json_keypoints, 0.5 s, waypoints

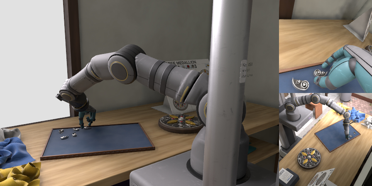R 652 98 28, 25 5 -97, 29 -96 3, 14, tips 13 21 104, 13 58 105, 5 36 62. Base. Camera -282 471 373, 80 -56 -21, -57 -82 0
{"arm": {"points": [621.6, 91.9, 144.1, 647.3, 114.2, 27.7, 657.0, 81.7, 28.6], "thumb": [12.8, 20.6, 104.5], "index": [13.0, 57.8, 105.4], "middle": [5.2, 36.5, 62.2]}, "base": [0.0, 0.0, 0.000]}

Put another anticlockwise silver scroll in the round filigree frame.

{"arm": {"points": [624.0, 92.4, 135.5, 649.7, 114.9, 19.2, 659.5, 82.2, 20.1], "thumb": [12.6, 20.0, 104.5], "index": [12.9, 57.7, 105.4], "middle": [5.8, 36.7, 61.1]}, "base": [1.1, -0.8, 0.000]}
